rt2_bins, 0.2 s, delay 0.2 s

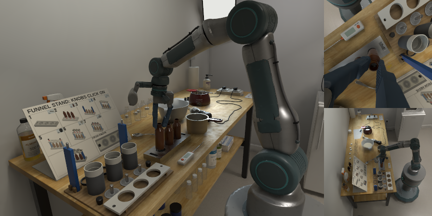R 506 -92 146, 9 7 -99, 79 60 11, 21. Base. Camera 29 628 484, 50 -81 -29, -86 -52 -4

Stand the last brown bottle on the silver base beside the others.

0 128 128 121 127 128 128 255 128 128 128
